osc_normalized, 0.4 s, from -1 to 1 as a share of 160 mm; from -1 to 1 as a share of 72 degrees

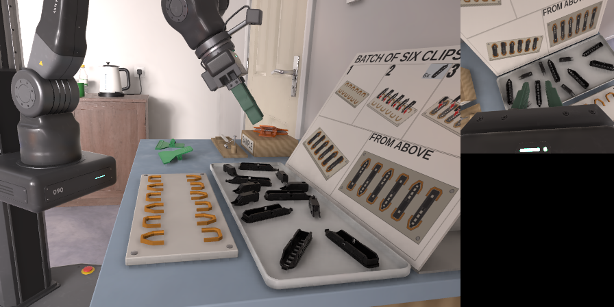R 646 -2 138, 54 18 -82, 32 -95 0, 31. Camera 867 -558 214, -42 87 -24, 89 44 4

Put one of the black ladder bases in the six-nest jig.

[0.002, -0.001, -0.123, 0.000, 0.000, 0.000, 0.44]
